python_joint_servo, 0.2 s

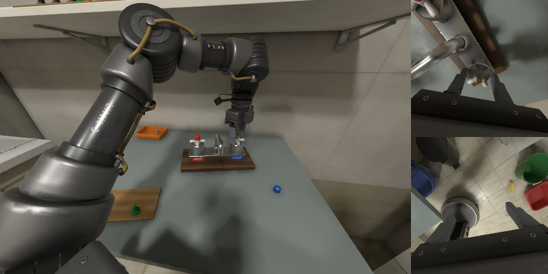R joints -14 141 31 118 -68 46 148, 400 -376 118, 0 0 -100, 0 -100 0, 110. L joints 136 9 -131 77 -71 50 -132, 579 175 105, 0 0 -100, 98 -20 0, 52. Torso joints 466. Base. Head 31 29. Camera 128 46 367, 75 44 -49, 51 -86 0
right.servo_j([-0.240, 2.458, 0.538, 2.067, -1.188, 0.796, 2.591])
right.gripper.move(0.110)
left.servo_j([2.366, 0.160, -2.282, 1.342, -1.241, 0.880, -2.296])
left.gripper.move(0.052)
torso.move(0.466)
base.move(0.000, 0.000, 0.000)
head.move(0.537, 0.514)

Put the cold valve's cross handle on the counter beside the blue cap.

left.servo_j([2.364, 0.159, -2.282, 1.342, -1.240, 0.879, -2.295])
head.move(0.535, 0.515)
